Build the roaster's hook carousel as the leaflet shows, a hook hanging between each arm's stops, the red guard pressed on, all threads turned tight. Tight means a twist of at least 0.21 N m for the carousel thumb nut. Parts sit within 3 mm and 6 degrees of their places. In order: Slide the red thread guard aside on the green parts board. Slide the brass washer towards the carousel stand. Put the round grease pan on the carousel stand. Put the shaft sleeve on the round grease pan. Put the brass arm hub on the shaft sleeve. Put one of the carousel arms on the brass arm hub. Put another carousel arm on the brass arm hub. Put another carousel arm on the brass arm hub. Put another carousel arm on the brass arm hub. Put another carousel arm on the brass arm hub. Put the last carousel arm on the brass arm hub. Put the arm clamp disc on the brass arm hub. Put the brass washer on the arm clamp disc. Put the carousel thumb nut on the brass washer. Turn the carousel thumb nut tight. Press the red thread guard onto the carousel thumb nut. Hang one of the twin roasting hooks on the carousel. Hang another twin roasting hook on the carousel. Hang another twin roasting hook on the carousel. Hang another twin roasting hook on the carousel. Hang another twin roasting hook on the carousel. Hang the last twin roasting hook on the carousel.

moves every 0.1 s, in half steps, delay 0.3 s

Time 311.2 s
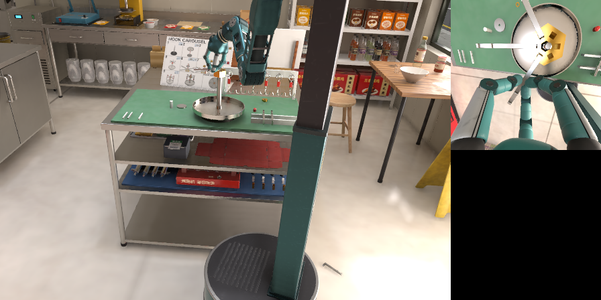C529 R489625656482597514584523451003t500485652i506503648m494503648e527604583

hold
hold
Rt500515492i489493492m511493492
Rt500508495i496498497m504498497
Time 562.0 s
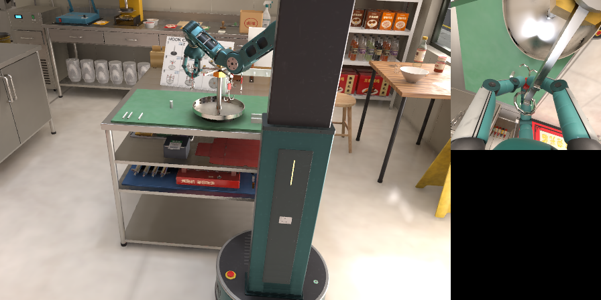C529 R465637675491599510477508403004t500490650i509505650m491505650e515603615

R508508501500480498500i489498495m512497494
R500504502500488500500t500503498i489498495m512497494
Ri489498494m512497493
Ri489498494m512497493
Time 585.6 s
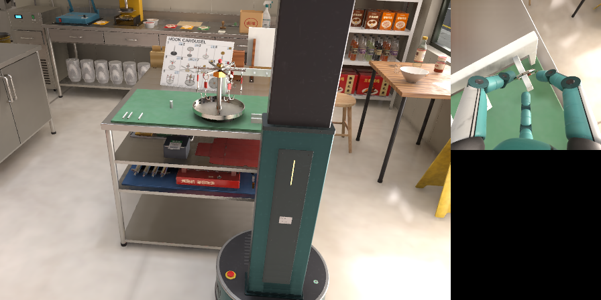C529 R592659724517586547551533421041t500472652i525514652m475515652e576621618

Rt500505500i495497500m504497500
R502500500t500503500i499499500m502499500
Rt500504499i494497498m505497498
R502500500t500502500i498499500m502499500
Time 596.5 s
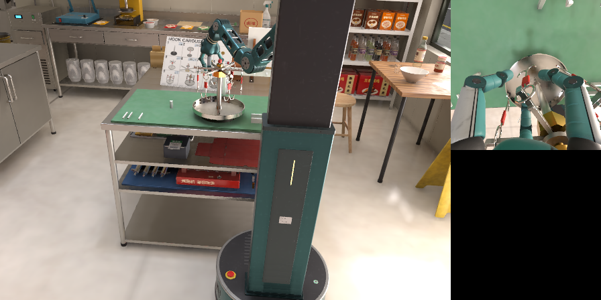C529 R485637696505599514582504443051t500466653i529517653m471517652e532606628

R512418501492498503500t500493500i506504500m494504500
R524418501487498506500t500498500i502501500m498501500
R538422502487498506500t500495500i505503500m495503500
R548426501486498504500t500498500i502501500m498501500
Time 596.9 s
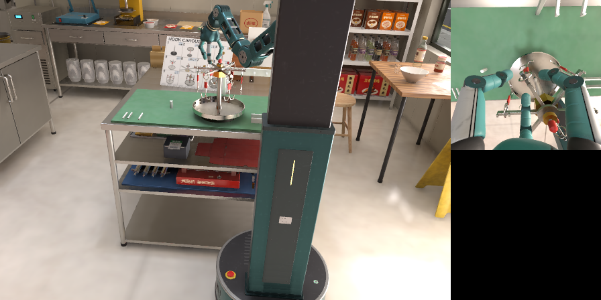C529 R485620695504599513582504443053t500465653i530517653m470517653e529601631

R548434499488498501500t500492500i507504500m493504500
R542446497490498501500t500498500i502501500m498501500
R526470499t500494500i506503500m494503500
R508490499t500491500i509505500m491505500
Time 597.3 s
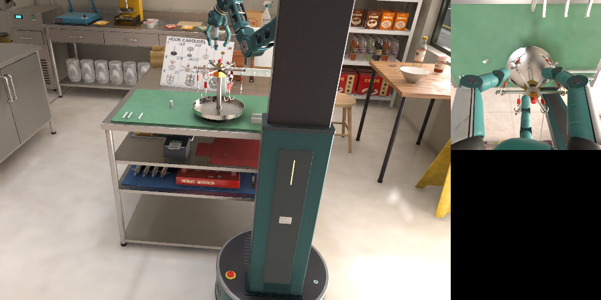C529 R494603695500600504583502444064t500459653i535520653m465520653e531592640

Rt500485500i513508500m487508500
R498500500t500483500i515509500m485509500
Rt500483500i515509500m485509500
Rt500485500i516509500m485509500
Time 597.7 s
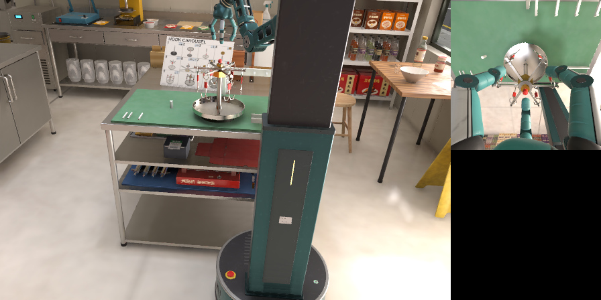C529 R498597695500600501583500445078t500452653i541524653m459524653e533588644

Rt500484500i515509500m485509500
Rt500488500i513508499m487508499
Rt500492500
Rt500494499
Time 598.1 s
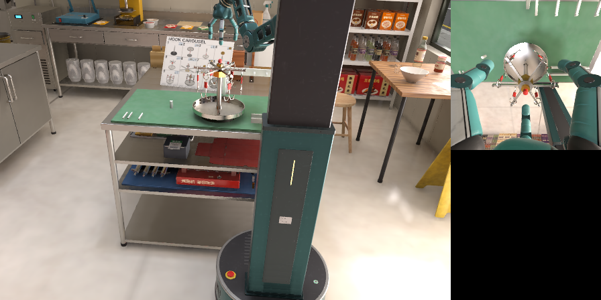C529 R498597695500600500583500445127t500428653i563536653m438536653e533588644

hold
Rt500499500
hold
hold
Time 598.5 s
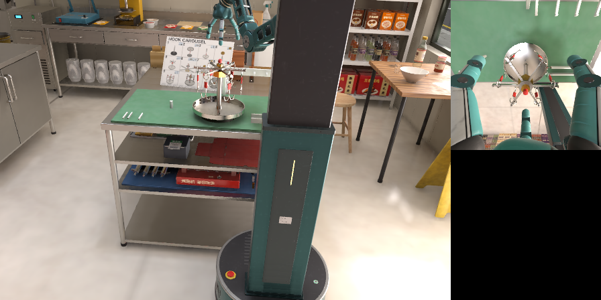C529 R498598695500600500583500444148t500416652i573542652m427542652e533588644

hold
hold
hold
hold
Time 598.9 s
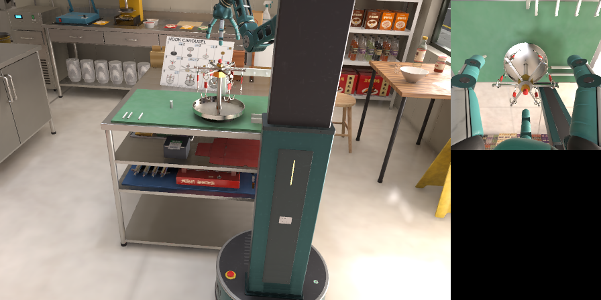C529 R498598695500600500583500444148t500416653i573542652m427542652e533588644

hold
hold
hold
hold
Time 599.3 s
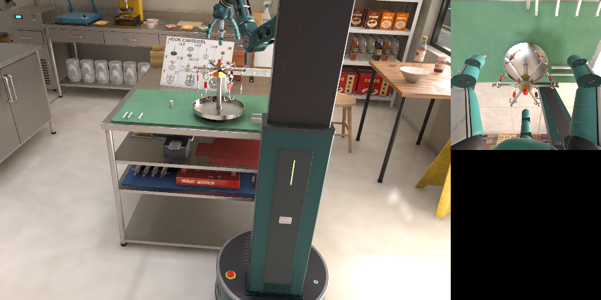C529 R498598695500600500583500444148t500416653i573542652m427542652e533588644

done
